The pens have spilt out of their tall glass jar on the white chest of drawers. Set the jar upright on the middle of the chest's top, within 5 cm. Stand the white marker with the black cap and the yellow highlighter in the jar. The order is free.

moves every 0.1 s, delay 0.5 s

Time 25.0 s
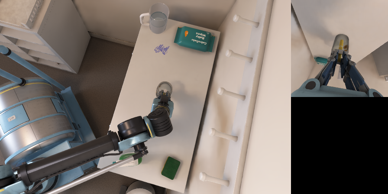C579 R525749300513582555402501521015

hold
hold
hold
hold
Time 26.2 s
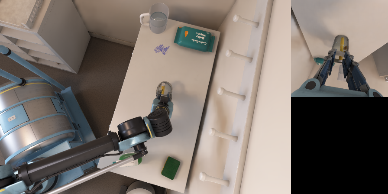C579 R525749299513582555402501521029

R481505485479480481504
R481507486478480482500
R480509487478480482500
R481510486478480483500
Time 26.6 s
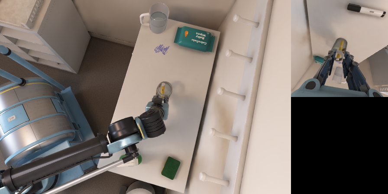C579 R520741291521588542402521504029

R481511486478480483504
R482512487478480484500
R482513488478480484500
R484514488477481485500
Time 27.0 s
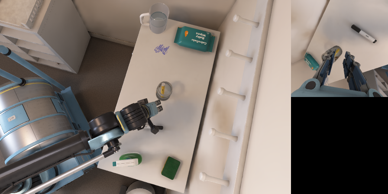C579 R513743286534590526413541473033

R484515489477481485504
R485516489476481485500
R486518490476481485500
R488520491476483486500
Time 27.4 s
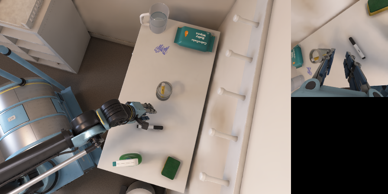C579 R506748280550586511437545437037

R489523492478484487500
R492527493482488490500
R495530494487492493500
R499526497493497497500
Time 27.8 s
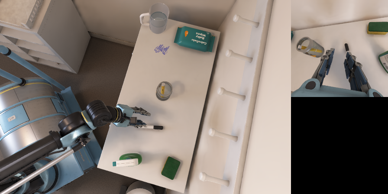C579 R499754274569573500470528409041

R500518499
R501509501
hold
R499500501
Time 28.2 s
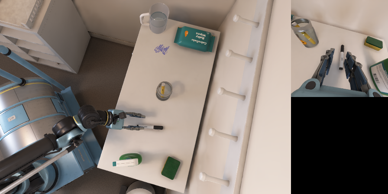C579 R495763271580560497492506401041

hold
hold
R499503498
R498507495
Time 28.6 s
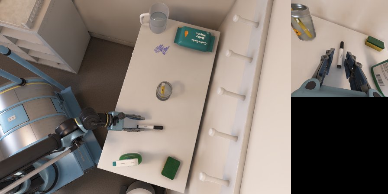C579 R495771270582557496495500400041

R498510495
R499510498
R499509500
R499506500
R499503501
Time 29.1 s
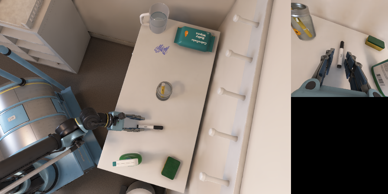C579 R495771269581558496494500400041

R500501501
hold
R500499501499500500460
hold
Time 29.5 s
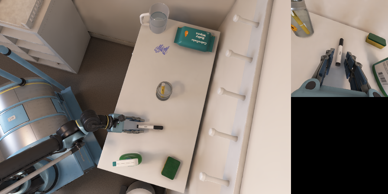C579 R495776268582558496494500400041

R499500501
hold
hold
hold
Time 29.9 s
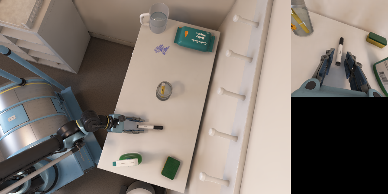C579 R495777267581558496494500400041

R500499501
R500494501
R500486501
R500477502
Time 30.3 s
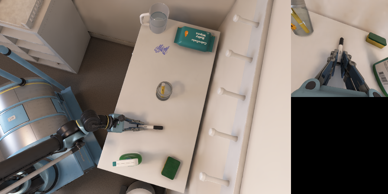C579 R495776267582558495494500400016

R501471503
R502472505
R502476506
R503482506
R502488504
